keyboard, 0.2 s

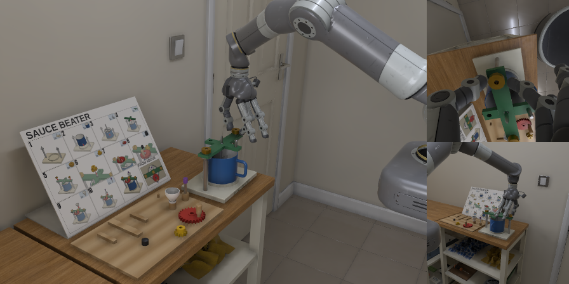R 91 496 1355, 0 100 0, 68 0 -73, 33, tips 0 -31 176, 30 101 174, 0 26 178, -30 102 174. Camera 669, 1 38 93, 100 -3 0

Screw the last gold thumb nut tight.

> z3 thumb 0 2 0 index 0 12 -9 ring 0 10 -8
